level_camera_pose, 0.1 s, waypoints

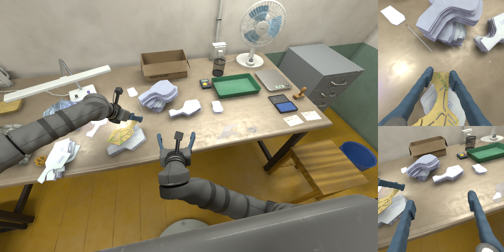R -52 536 360, -6 45 89, 100 0 6, 124. L -273 607 528, 25 82 52, 90 0 -43, 38. Camera 670, 0 79 61, 100 0 0
R487634340494545589600500506124 L432652382525582552590500457038

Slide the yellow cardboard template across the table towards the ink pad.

L441641384517582554595500470033
